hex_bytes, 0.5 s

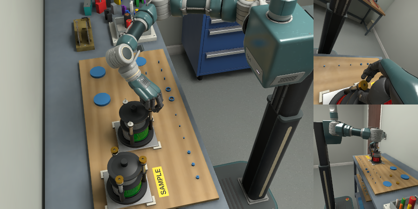R -26 911 849, -1 100 -2, 88 0 -48, 27, tips 15 26 124, 24 68 125, 6 68 125, -10 40 66, -22 39 59. Base. Camera 1088, 0 73 68, 100 0 0

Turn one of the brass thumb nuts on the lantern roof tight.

800800800800800800D727FA8527FD8017968017FC7B0808800800800800800800800800800
